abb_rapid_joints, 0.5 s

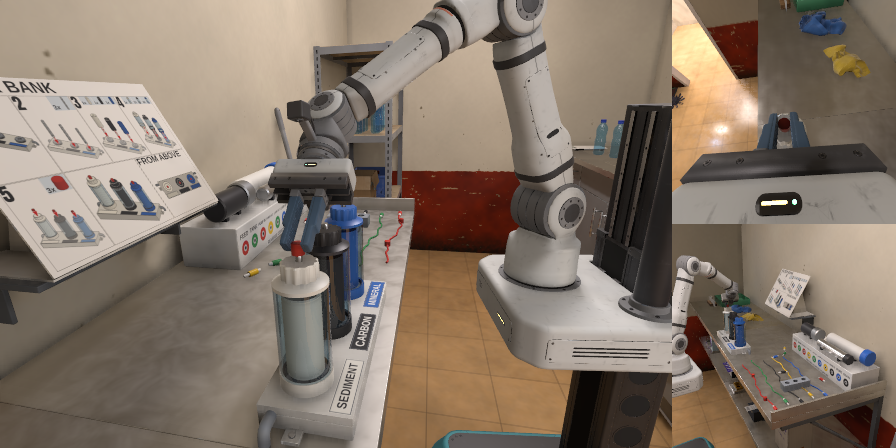R joints -25 17 106 66 44 82, 527 376 247, 14 76 -63, 98 -19 -1, 17. Torso joints 495. Base. Camera 431 832 413, 9 -95 -30, -100 -9 -3
MoveAbsJ [-25.2,16.8,106.1,65.7,43.9,81.5], vmax, fine, tool0;
g_MoveTo 16.7;
Set_torso [494.8];
Set_base [0.0,0.0,0.0];

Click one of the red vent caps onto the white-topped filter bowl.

MoveAbsJ [-25.8,18.3,106.6,64.7,42.3,81.5], vmax, fine, tool0;
g_MoveTo 0.0;
Set_base [-0.1,0.0,0.0];
